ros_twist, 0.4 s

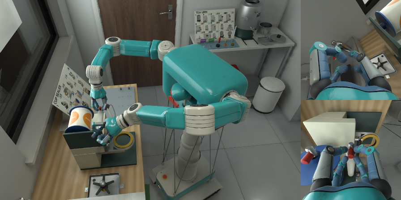R 504 -221 311, 13 18 -97, -37 92 12, 24, tips 0 -19 122, 19 0 123, 0 19 122, -18 0 123. L 605 45 428, 87 -26 -41, -31 -95 -5, 6, tips 0 0 123, 19 0 91, 0 -19 91, -19 0 91. Base. Camera 660 670 1190, -34 -63 -70, -87 49 -3

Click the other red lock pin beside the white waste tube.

right_twist: {linear: {x: -0.003, y: -0.002, z: 0.006}, angular: {x: 0.00, y: 0.00, z: 0.00}}
right_gripper: {position: 0.029}
right_thumb: {thumb_x: 0.000, thumb_y: 0.000, thumb_z: 0.000}
right_index: {index_x: 0.000, index_y: 0.000, index_z: 0.000}
right_middle: {middle_x: 0.000, middle_y: 0.000, middle_z: 0.000}
right_ring: {ring_x: 0.000, ring_y: 0.000, ring_z: 0.000}
left_twist: {linear: {x: 0.000, y: 0.000, z: 0.000}, angular: {x: 0.00, y: 0.00, z: 0.00}}
left_gripper: {position: 0.006}
left_thumb: {thumb_x: 0.000, thumb_y: 0.000, thumb_z: 0.000}
left_index: {index_x: 0.000, index_y: 0.000, index_z: 0.000}
left_middle: {middle_x: 0.000, middle_y: 0.000, middle_z: 0.000}
left_ring: {ring_x: 0.000, ring_y: 0.000, ring_z: 0.000}
cmd_vel: {linear: {x: 0.000, y: 0.000}, angular: {z: 0.000}}
